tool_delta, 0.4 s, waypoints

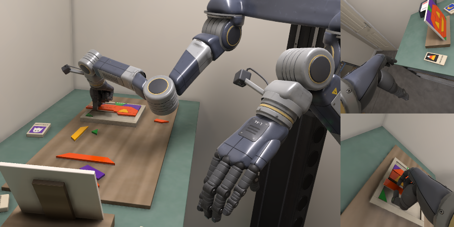R -245 470 1265, 1 100 1, 12 -1 99, 7, tips 17 31 107, 18 62 108, 7 45 63, -10 43 56, -22 42 51. L 123 319 492, 0 100 0, 80 0 60, 96, tips 15 12 123, 21 -106 124, 4 -106 125, -13 -107 122, -28 -104 102. Base. Camera 517, 2 35 94, 100 -7 0

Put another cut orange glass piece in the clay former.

R496506502500500500493t500505497i501493497m500500500r500499500l500500500 L500500500 B500500500
